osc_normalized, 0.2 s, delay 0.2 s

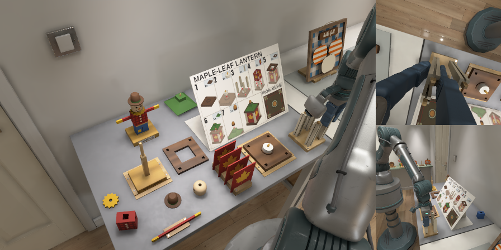R 289 -585 118, 0 0 -100, 12 99 0, 19. Base. Camera 39 240 852, 54 -41 -73, -61 -79 -1

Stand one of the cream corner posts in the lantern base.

[0.002, 0.017, 0.327, -0.001, 0.002, -0.035, 0.80, 0.000, 0.000, 0.000]
